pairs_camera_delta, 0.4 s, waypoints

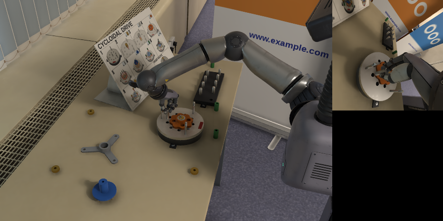R 5 -2 1321, 1 79 61, 73 -42 54, 4, tips 13 30 105, 20 48 106, 5 46 105, -8 36 48. Base. Camera 903, 0 -79 -61

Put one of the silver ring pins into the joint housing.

position x=+0 y=+5 z=+4 rotation rx=+0.0 ry=+0.2 rz=+0.6 grip=-4 thumb thumb_x=+1 thumb_y=+8 thumb_z=-2 index index_x=-1 index_y=-6 index_z=-2 middle middle_x=+0 middle_y=-2 middle_z=-1 ring ring_x=+0 ring_y=+0 ring_z=+0 | base forward=+0 left=+1 turn_left=-0.1
